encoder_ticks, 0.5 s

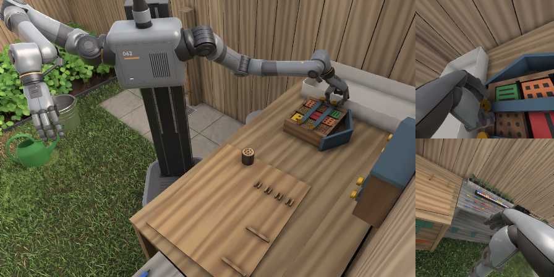R joints 51 126 -34 143 108 -46 28, 451 -260 354, 0 1 -100, 94 34 1, 96, tips 17 -13 122, 29 106 123, 6 107 125, -18 107 121. L joints -31 34 62 90 34 -69 19, 98 814 100, 1 -1 -100, -28 -96 1, 33, tips 17 -22 123, 26 -71 125, 6 -71 124, -13 -41 65. Torso joints 662. Base. Camera 1196 233 946, -73 -1 -68, 3 100 -5
2629,3480,1665,3677,3282,1523,2368,96,17,-13,122,29,106,123,6,107,125,-18,107,121,1695,2440,2752,3076,2433,1268,2263,33,17,-22,123,26,-71,125,6,-71,124,-13,-41,65,662,0,0,2048

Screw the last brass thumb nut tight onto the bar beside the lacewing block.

2629,3480,1664,3677,3282,1524,2368,96,17,-13,122,29,106,124,6,107,125,-18,107,121,1894,2485,2690,2941,2016,995,2866,33,17,-22,123,26,-71,125,6,-72,124,-13,-40,67,662,0,0,2048
